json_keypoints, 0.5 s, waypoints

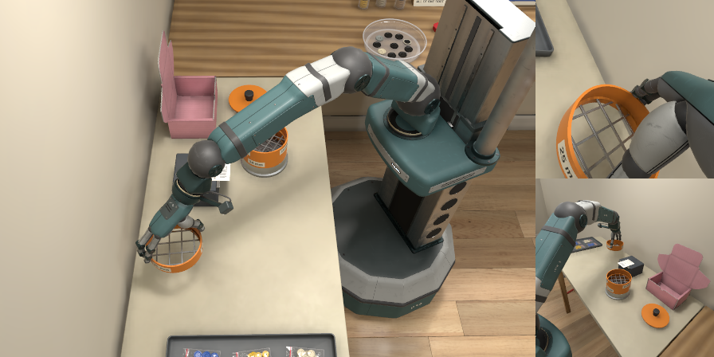R 781 142 899, 0 0 -100, 99 17 0, 96, tips 16 -22 117, 21 113 120, 4 111 122. Base. Camera 824 740 1904, -25 -54 -80, -92 40 1
{"arm": {"points": [780.8, 141.7, 1018.8, 723.8, 131.9, 898.8, 838.1, 151.8, 898.9], "thumb": [15.9, -22.3, 117.4], "index": [21.3, 113.3, 120.2], "middle": [4.2, 111.4, 122.4]}, "base": [0.0, 0.0, 0.000]}

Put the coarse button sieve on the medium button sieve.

{"arm": {"points": [682.6, 91.7, 1066.4, 625.4, 81.4, 946.5, 739.5, 102.3, 946.4], "thumb": [14.5, -15.1, 119.7], "index": [20.8, 99.9, 124.6], "middle": [4.3, 105.6, 123.6]}, "base": [0.0, 0.0, 0.001]}
